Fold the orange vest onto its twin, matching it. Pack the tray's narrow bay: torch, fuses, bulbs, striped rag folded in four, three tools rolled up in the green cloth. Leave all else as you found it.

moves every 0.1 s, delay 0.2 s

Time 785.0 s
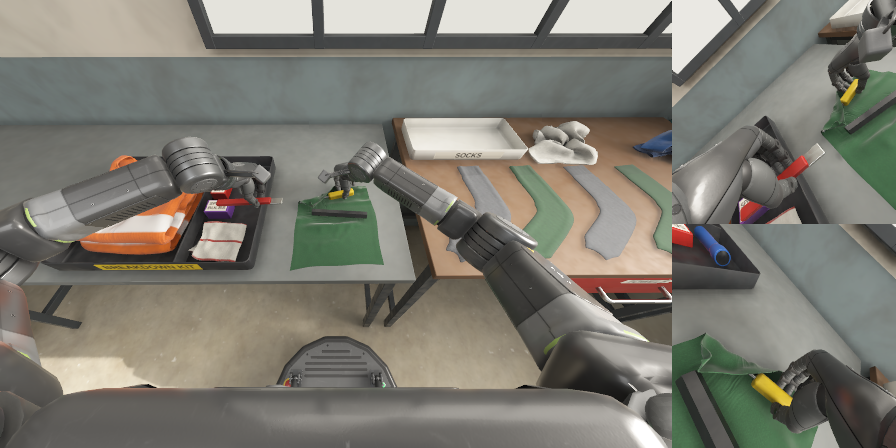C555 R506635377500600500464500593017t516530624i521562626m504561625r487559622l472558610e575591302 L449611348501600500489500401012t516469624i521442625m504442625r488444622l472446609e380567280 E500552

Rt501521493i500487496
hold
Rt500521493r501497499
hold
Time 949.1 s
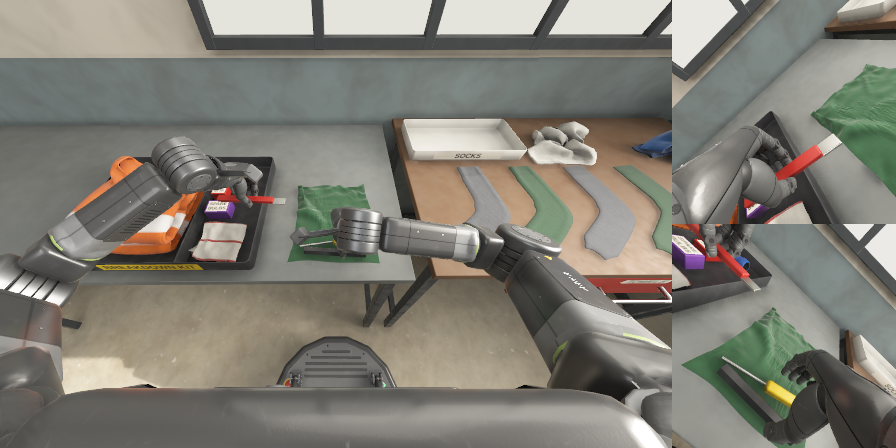C555 R503626326500600500487500599070t515505625i521589625m504589625r488590622l473588610e585594297 L445611348500600500492500400013t515468624i522441626m505441625r487441621l472445609e383583276 E500552

R501509500500501501500
R502509500
R502508501
R501505501500501500500
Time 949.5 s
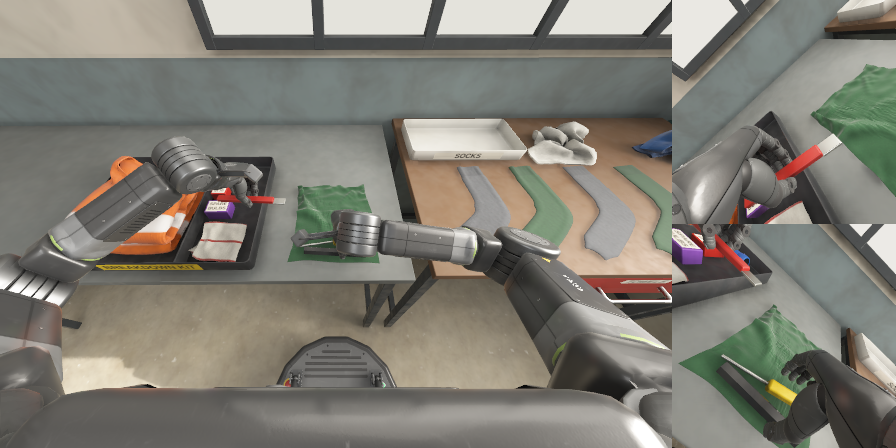C555 R504630327500600500489500599070t515505625i521589625m504589625r488590622l473588610e585595296 L445611348500600500492500400013t515468624i522441626m505441625r487441621l472445609e383583276 E500552

R501502500
hold
hold
hold
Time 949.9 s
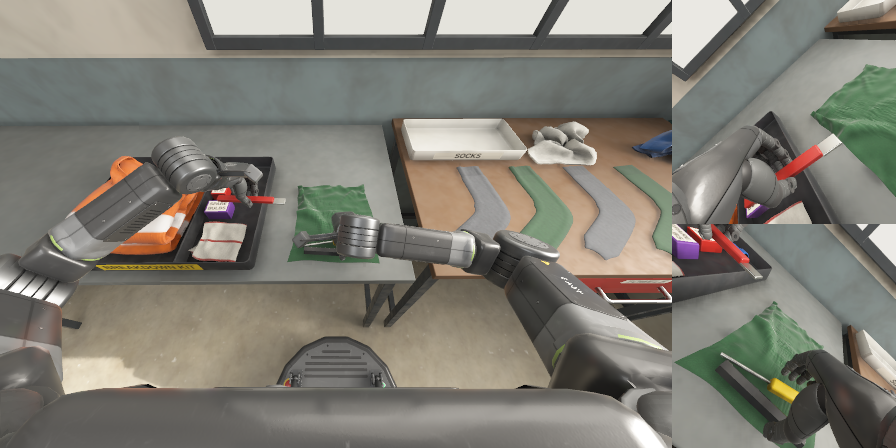C555 R504632327500600500490500599070t515505625i521589625m504589625r488590622l473588610e585596296 L444611348500600500492500400013t515468624i522441626m505441625r487441621l472445609e383583276 E500552

R501500498 Lt497480493r501503499
R500502498
R500503499
R501503499
R501503499
R501503499
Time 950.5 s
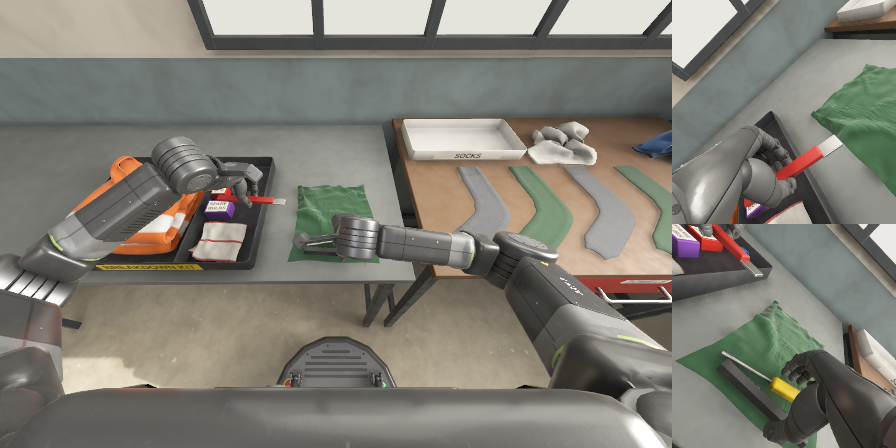C555 R504633327500600500490500599070t515505625i521589625m504589625r488590622l473588610e585596295 L444611348500600500492500400013t514469624i522441625m505441625r488441621l472445609e383583276 E500552

R501503499
R501504499500499500500
R501504499
R501503499
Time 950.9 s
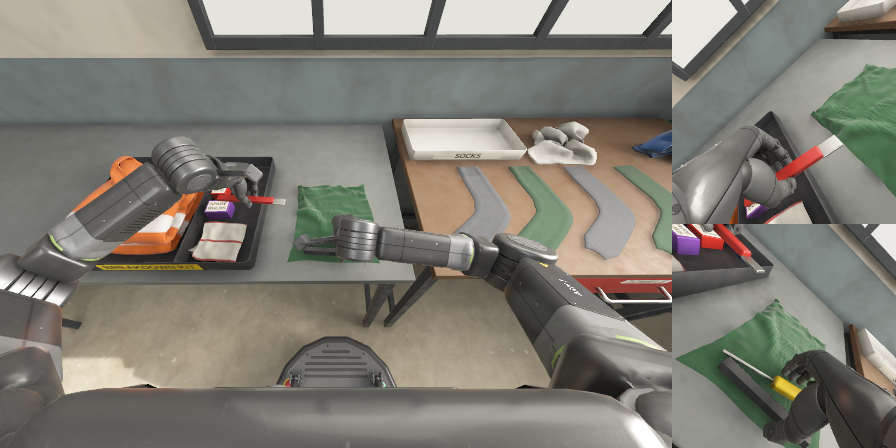C555 R504634327500600500490500599070t515505625i521589625m504589625r488590622l473588610e585597295 L444611348500600500492500400013t514469624i522441625m505441625r488441621l472445609e383583276 E500552

R501502499
hold
hold
Lt499479493m500508497
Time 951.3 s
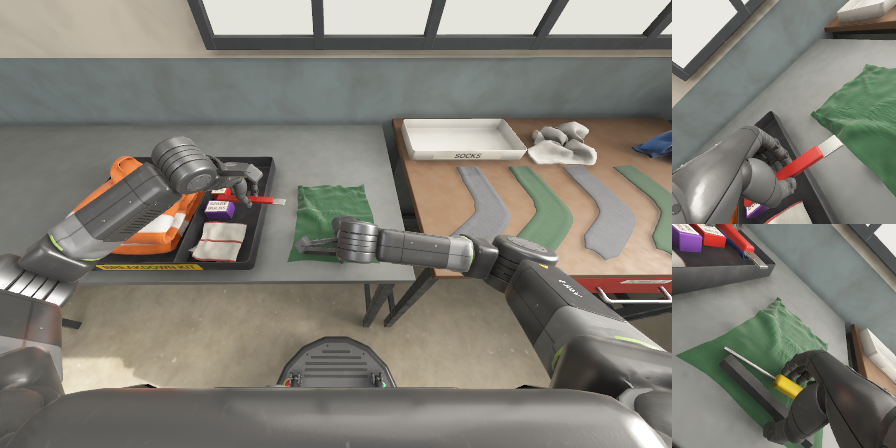C555 R504636327500600500489500599070t515505625i521589625m504589625r488590622l473588610e585598294 L445611348500600500492500400013t514469624i522441625m505441625r488441621l472445609e383583276 E500552

hold
Ri500497500m500497500r500498500l499500500
Rt500503500i500494500m500495500r500496500l499498500
Rm500495500r500496500l499499499
Ri500495500m500495500r500496500l500501499
Rt500503500i500495500m500495500r500495500l500503498
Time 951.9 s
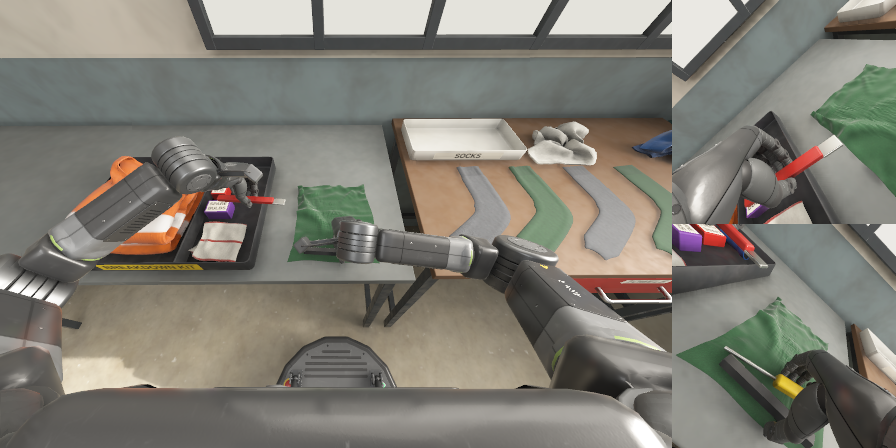C555 R504636327500600500489500599065t515506625i521585625m504586625r488587622l473584611e585598294 L445611348500600500492500400013t514469624i522441625m504441625r488441621l472445609e383583276 E500552

Ri500495500m500495500r500495500l499503498
Rt500503500i500495500m500495500r500495500l499508498
Rt500503500i500495500m500495500r500495500
Rt500503500i500495500m500495500r500495500
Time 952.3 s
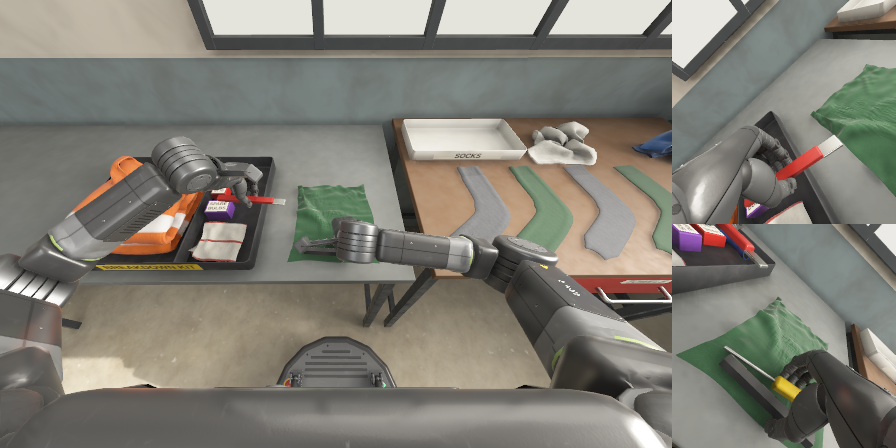C555 R504636327500600500489500599054t515509625i521579625m504579626r488580622l473584611e585598294 L445611348500600500492500400013t514469624i522441625m504441625r488441621l472445609e383583276 E500552

Rt500503500i500495500m500495500r500495500
Rt500504500i500495500m500494500r500494500
Rt500504500i500495500m500494500r500494500
Rt500500499i500498500m500494500r500494500
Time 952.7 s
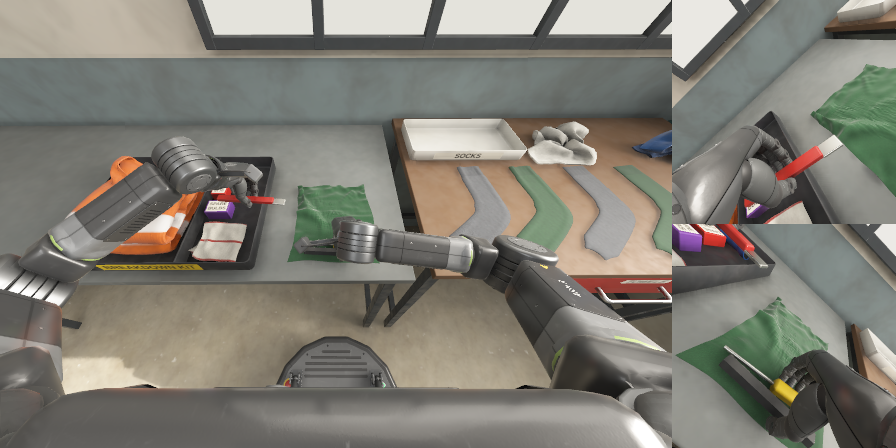C555 R504636327500600500489500599046t515512625i521573625m504573626r488575622l472590609e585598294 L445611348500600500492500400013t514469624i522441625m504441625r488441621l472445609e383583276 E500552

Ri500501500m500494500r500494500
Rt500504499i500498499m500499499r500495500
Rt501513499i500494499m500499499
Rt501520497i499491498m500497498l500499500
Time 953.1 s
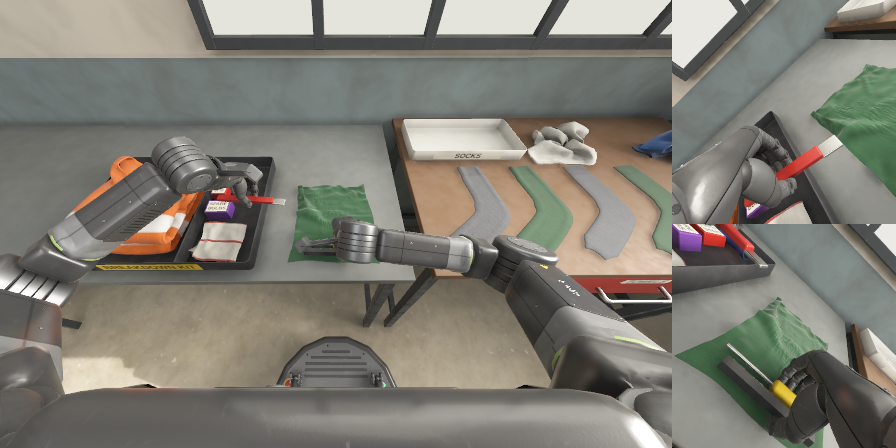C555 R504636327500600500489500599042t515512624i521571625m504568626r488566622l472590609e585598294 L445611348500600500492500400013t514469624i522441625m504441625r488441621l472445609e383583276 E500552

Rt501524496i499489498m500495498r500496499 Lt500479493m500508496
Rt501522497m501494498r500495498l500499500
Rt501522496i500487497m501493498l500498501
hold
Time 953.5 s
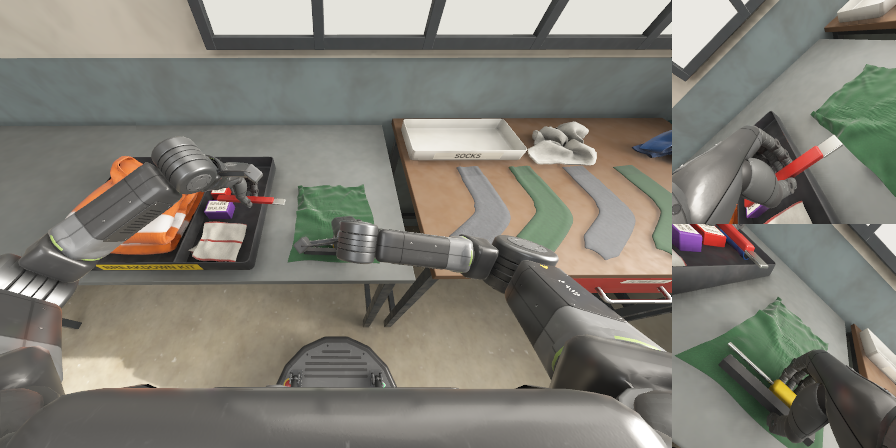C555 R504636327500600500489500599039t515516624i521570625m504568625r488566622l473589609e585598294 L445611348500600500492500400013t515469624i522441625m504441625r488441621l472445609e383583276 E500552

R501500499t500523496i500488497r500497499l500499500
Rm500494498l500501500
Rl500502499
hold
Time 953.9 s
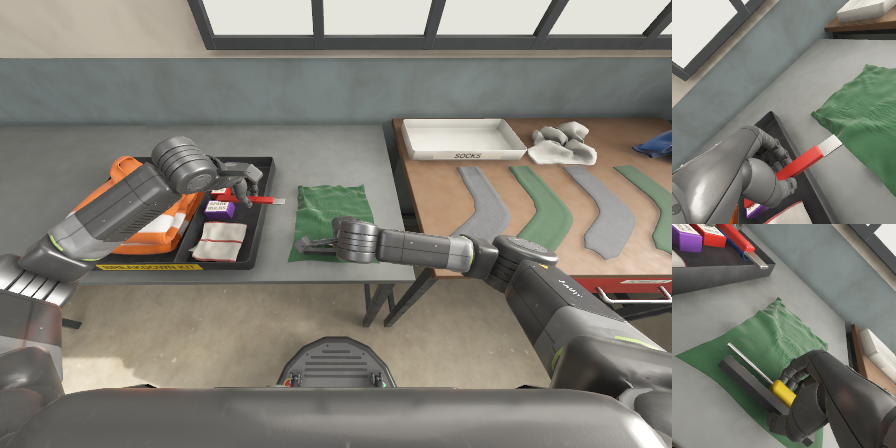C555 R504636327500600500489500599038t515515624i521570625m504568625r487565622l473587610e585598294 L444611348500600500492500400013t515469625i522441625m504441625r488441621l472445609e383583276 E500552

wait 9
Rt500523495
hold
hold
hold
hold
hold
Rt499523495
hold
Rt499523496
hold
hold
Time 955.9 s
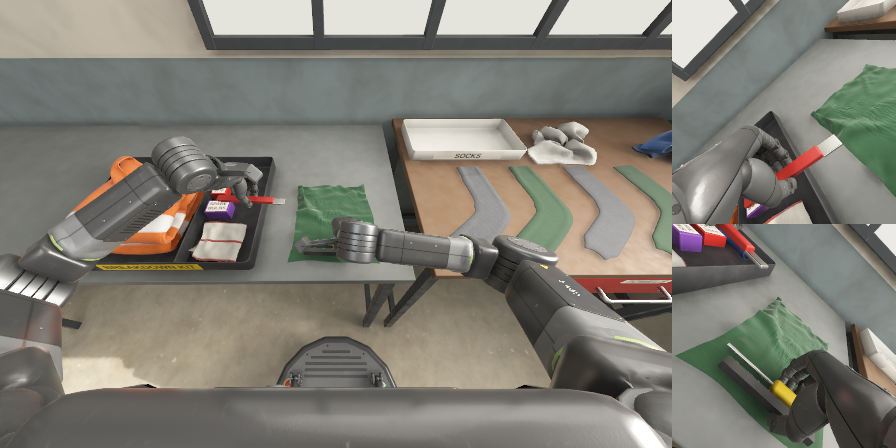C555 R504636327500600499489501599038t515515624i521570625m504568625r487565622l473586610e585598294 L444611348500600500492500400013t515469625i522441625m504441625r488441621l472445609e383583276 E500552

hold
hold
hold
hold
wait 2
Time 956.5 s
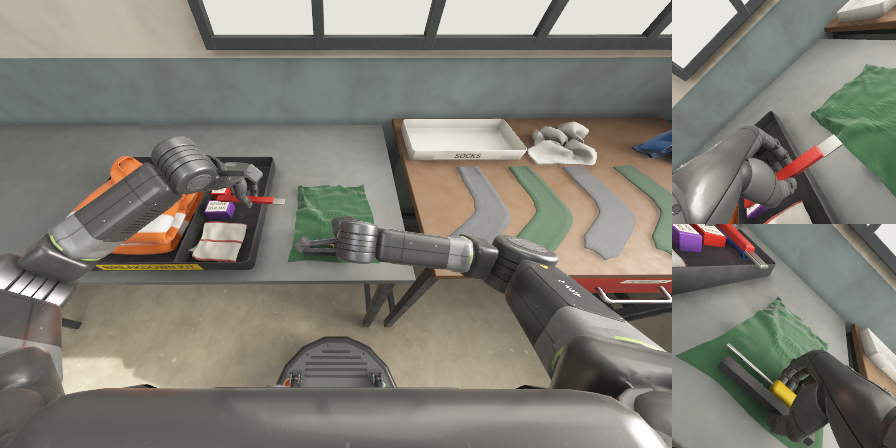C555 R504636327500600499489501599039t514515624i521569625m504568625r487565622l473587610e585598294 L445611348500600500492500400013t515469625i522441625m504441625r488441621l472445609e383583276 E500552

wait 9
Rt500523495
hold
Rr501497499
hold
Rt500523496
hold
hold
hold
hold
hold
hold
hold
hold
Rr500497499
Rt501523495
hold
Rt501523496
hold
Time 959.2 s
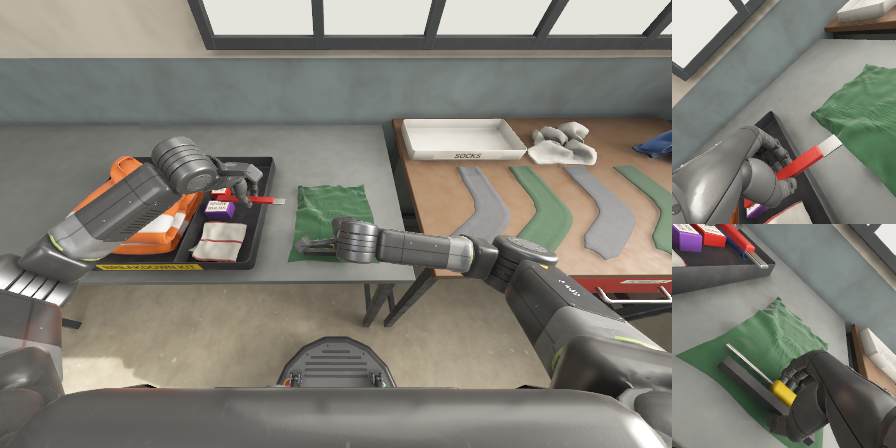C555 R504636327500600499489501599039t515515624i521569625m504568625r488566622l473588610e585598294 L445611348500600500492500400013t515469625i522441625m504441625r488441621l472445609e383583276 E500552

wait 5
R501498499
R501496499
R501494500501500500500
R501493500i500488497
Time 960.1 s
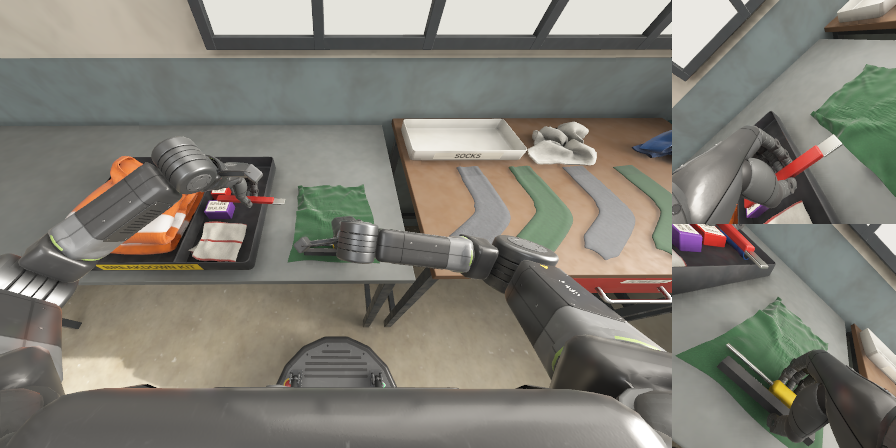C555 R504636327500600499489501599038t515516624i521569625m504568625r488566622l473588610e585597295 L445611348500600500492500400013t515469625i522441625m504441625r488441621l472445609e383583276 E500552

R501492500t501519497i500490498m500495499
R501492501t500509498i500493498m500497499l500502499
R500492502t500501500i500497500m500499500r500501500
R500493503t501502500i499497500m500497500l500503499
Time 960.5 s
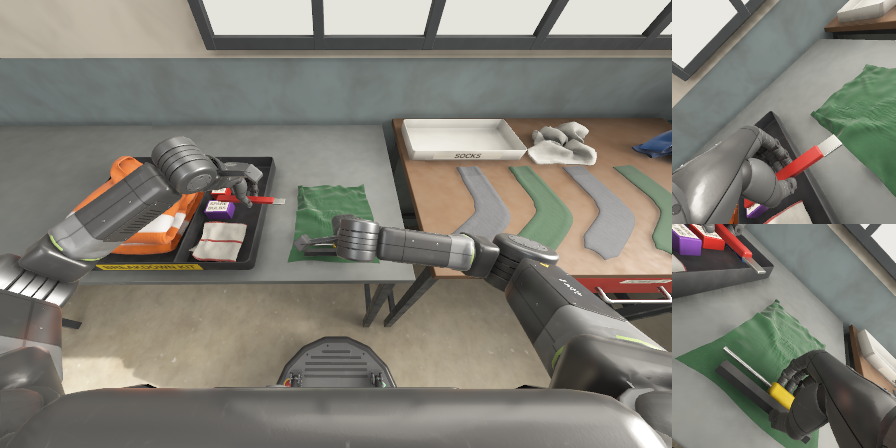C555 R504633327500600500489500599028t515523624i521566625m504566625r488563621l473588610e585596295 L445611348500600500492500400013t515469625i522441625m504441625r488441621l472445609e383583276 E500552

R500493503e500494504
R501495502t501504500i500497500m500496500
R501497501t500499501i500502501m500499501r499499501l499500500
R501498500t499502501i500498501m500496501r499497501l500497500
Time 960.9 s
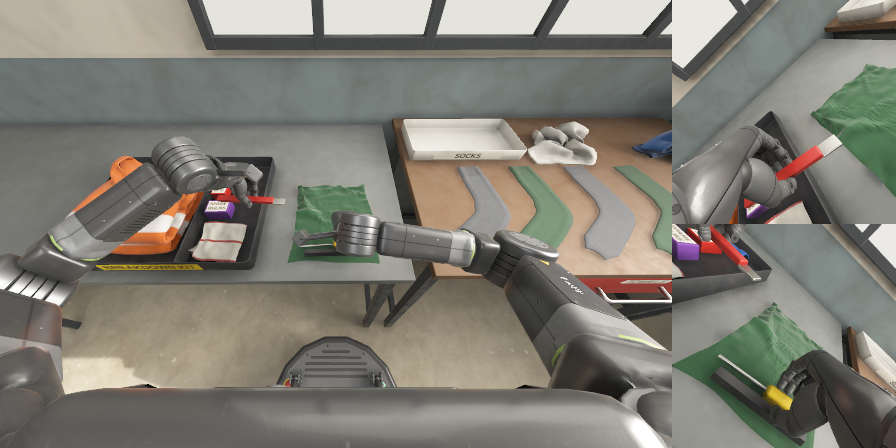C555 R504631328500600500489500599021t515526624i521562624m504562625r488564621l473588609e585595296 L445611348500600500492500400013t515469625i522441625m504441625r488441621l472445609e383583276 E500552

Rt499503501m500496501r500496500l500498500 Lt501479493m501509496r500502499
Rt500505500i500495500m500494500r500494500l500500499
Rt500505500i500495500m500494500r500495500l499502498
Rt500505500i500495500m500494500r500495500l499503498
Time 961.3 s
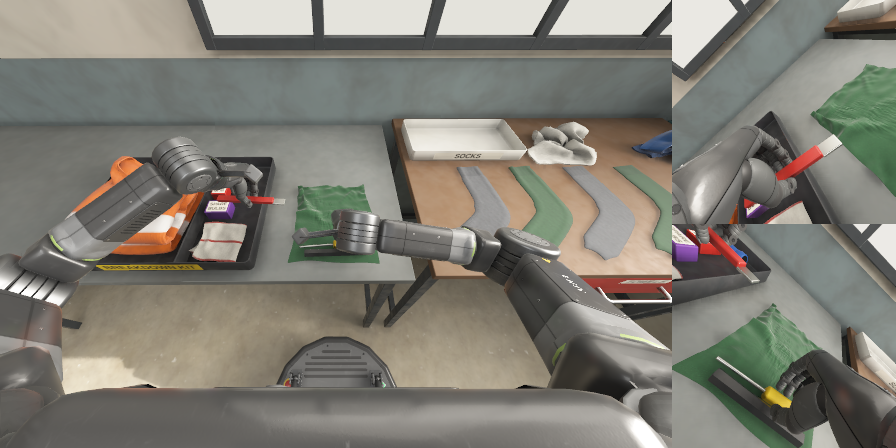C555 R504630329500600500489500599015t515529625i521560625m504558626r488561622l473583611e585595297 L444611348500600500492500400013t515469625i522441625m504441625r488441621l472445609e383583276 E500552

Rt500505500i500495500r500494500l500507498
Rt500505500i500495500r500495500
Rt500499500i500505500m500508500r500505500l499483502
R501499498t500493500i500513500m500514500r499512500l501479501
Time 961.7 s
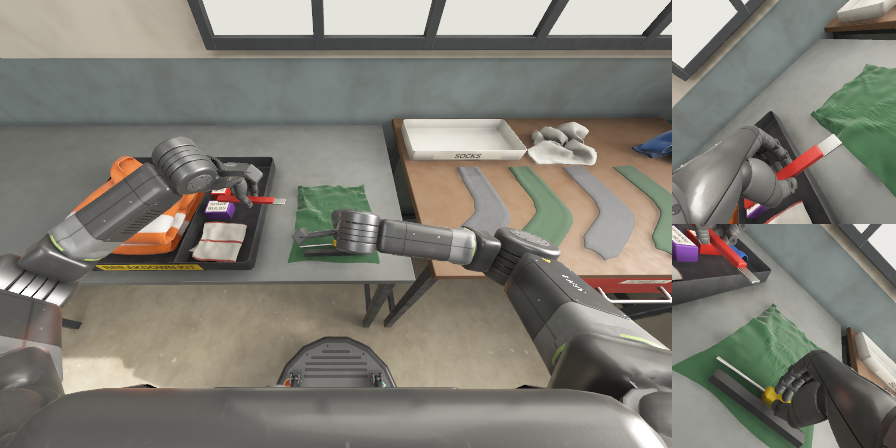C555 R504630329500600500489500599004t515534625i521555626m504551626r487555622l472587609e585595297 L445611348500600500492500400013t515469625i522441625m504442625r488441621l472445609e383583276 E500552

R501499496t500487500i500517500m500515500r499516500l501489499
R501500495500499501500t500484500i500518500m500518500r500517500l501505498
R501500495500498501500t500482500i500517500m500516500r501517500l500513499
R501500496500498500500t500485500i500514500m500515500r501513500l500513500
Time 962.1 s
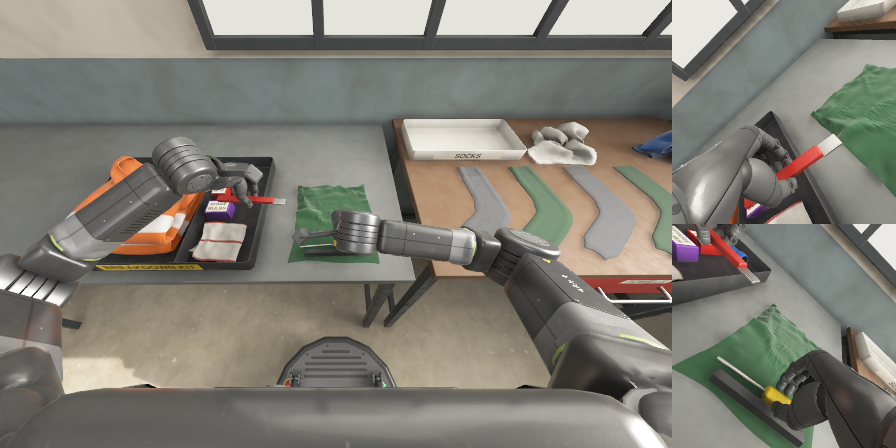C555 R504630328500600500489500599020t515529625i521565626m504564626r487565622l473571610e585595297 L445611348500600500492500400013t515469625i522441625m504442625r488441621l472445609e383583276 E500552

R501499496r500509500l500508500
R501499497500499500500
hold
hold
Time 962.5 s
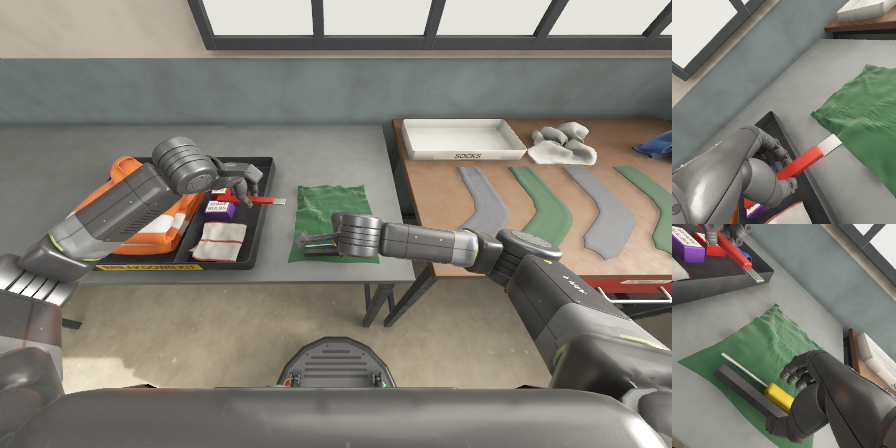C555 R504631327500600500487500599058t515510625i521583626m504583626r488583622l472587609e586595296 L444611348500600500492500400013t515469625i522441625m504442625r488441621l472445609e383583276 E500552

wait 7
R501501499 Lt499479493r500501500
R501503499
R501504499
R501504499
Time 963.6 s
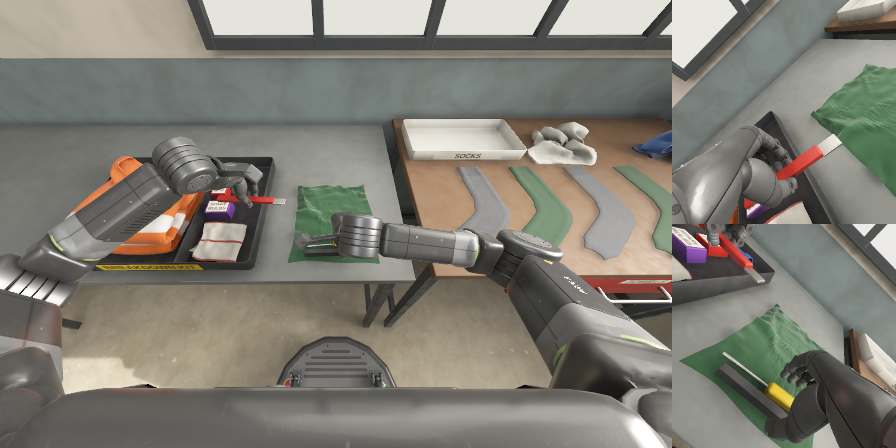C555 R504631327500600500486500599060t515509625i521584626m504584626r487585622l472587609e586595296 L444611348500600500492500400013t515469625i522441625m504442625r488441621l472445609e383583276 E500552

R501504499
R501504499
R501503499
R501503499
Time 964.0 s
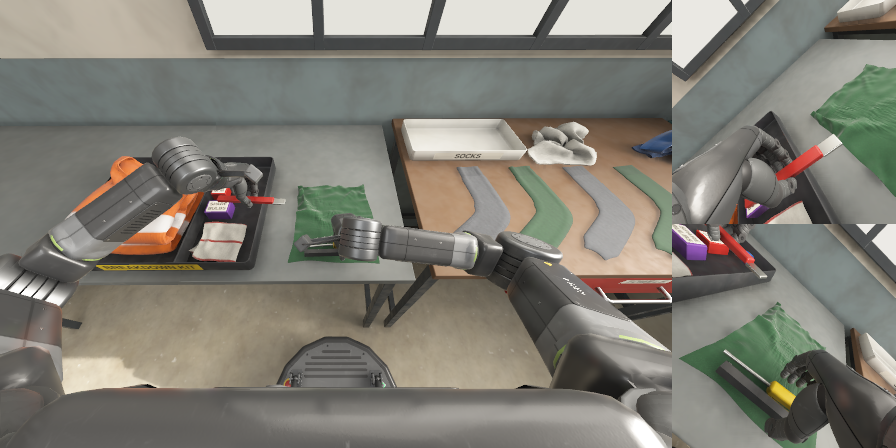C555 R504633327500600500486500599060t515509625i521584626m504584626r487585622l472587609e586596295 L445611348500600500492500400013t515469625i522441625m504441625r488441621l472445609e383583276 E500552

R501504499
R501504499
R501504499
R501503499
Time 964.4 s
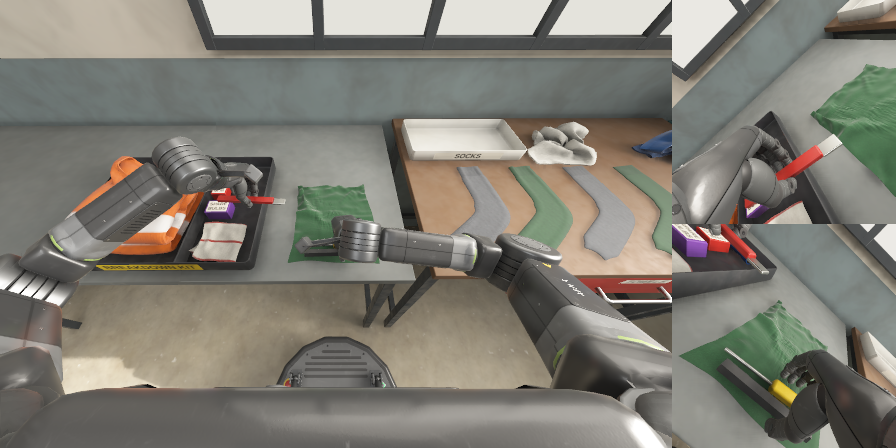C555 R504635327500600500486500599060t515509625i521584626m504584626r487585622l472587609e586597295 L445611348500600500492500400013t515469625i522441625m504441625r488441621l472445609e383583276 E500552

R501503499
R501503499
R501502499
hold
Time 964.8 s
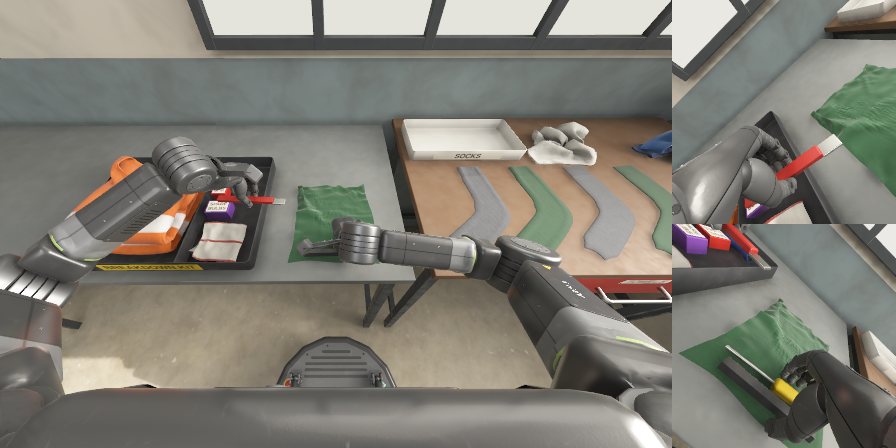C555 R504636327500600500486500599060t515509625i521584626m504584626r487585622l472587609e586597294 L445611348500600500492500400013t515469625i522441625m504441625r488441621l472445609e383583276 E500552

R501499499m500501500
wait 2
Rm500501500
Rm500501499
hold
Rt500503500i500496500m500495500r500496500l500496500
Rt500504500r500495500
Ri500496500r500495500l500496500
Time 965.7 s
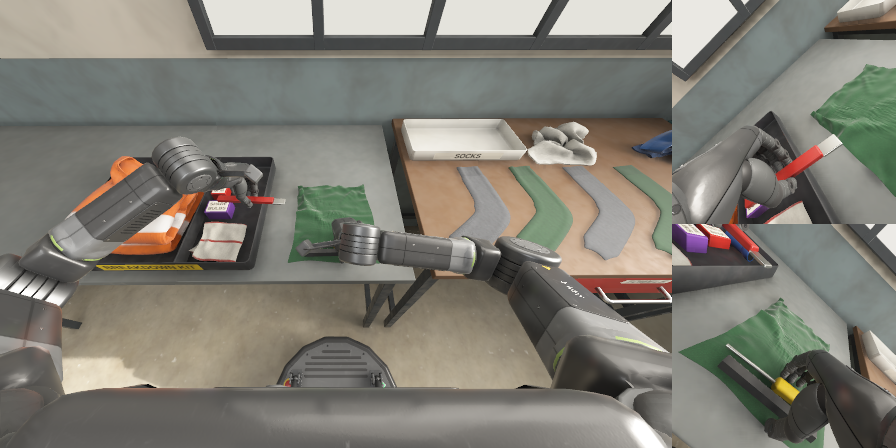C555 R504637327500600500486500599059t515509625i521583626m504584625r487584622l472585610e586598294 L445611348500600500492500400013t515469625i522441625m504441625r488441621l472445609e383583276 E500552

Rt500504500i500495500m500495500r500495500l500496500
Ri500495500m500495500r500495500l500496500
Rt500504500i500495500m500495500r500494500l500496500
Rt500504500i500494500m500495500r500494500l500496500
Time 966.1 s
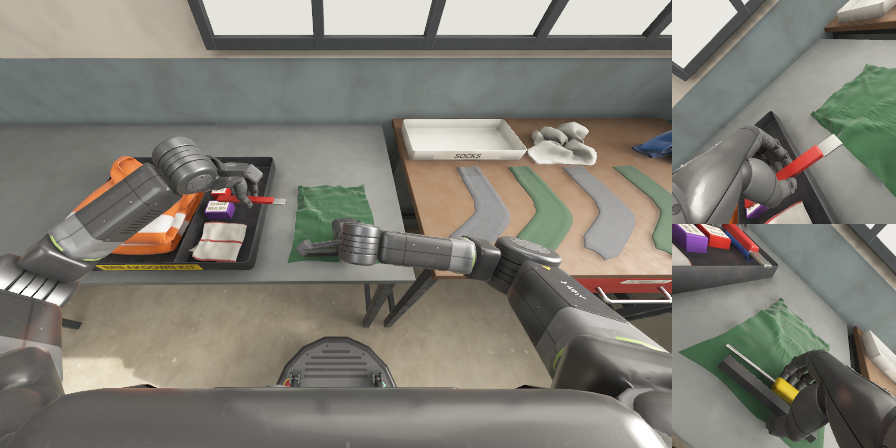C555 R504637327500600500486500599049t515513625i521578626m504578625r487578622l472580609e586598294 L445611348500600500492500400013t515469625i522441625m504441625r488441621l472445609e383583276 E500552

Rt500505500i500494500m500495500r500494500l500496500
Rt500500499i500498500m500495500r500494500l500496500
Rm500495500r500494500l500496500
Rt500509499i500494499m500498499r500498499l500493500
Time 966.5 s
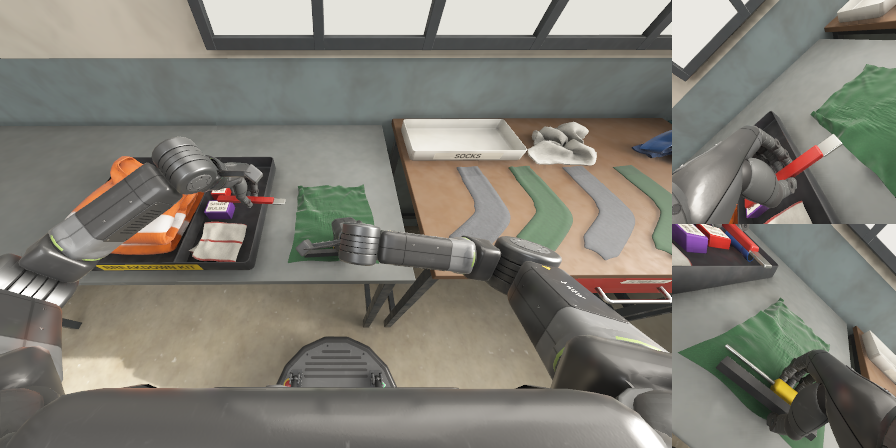C555 R504637327500600500486500599041t515516625i521573626m504572625r487570622l472575609e586598294 L445611348500600500492500400013t515469625i522441625m504441625r488441621l472445609e383583276 E500552

Rt501518498i500490498m500498499r500497499
Rt501526495i500487497m500496498r501496499
Ri500487497m500494498r501497499l500498500
Rt501524495i500486497
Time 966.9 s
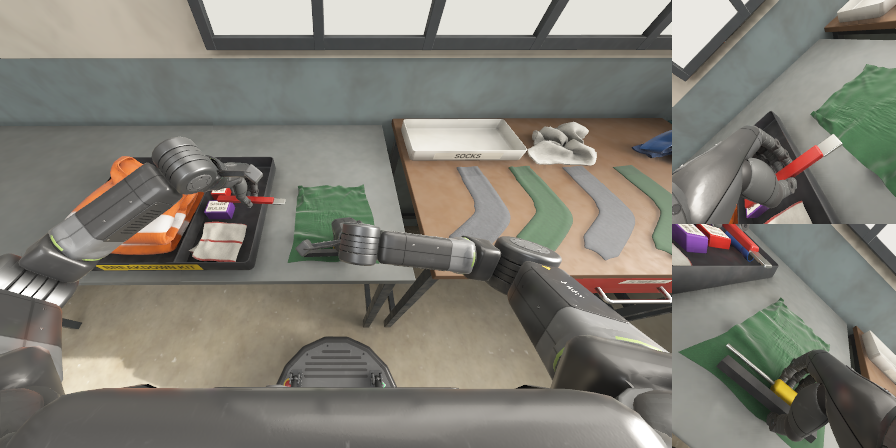C555 R504637326500600500486500599038t516517624i521571626m504570625r487568622l472568609e586598294 L445611348500600500492500400013t515469625i522441625m504441625r488441621l472445609e383583276 E500552

Rt501523495l500498500
hold
hold
hold
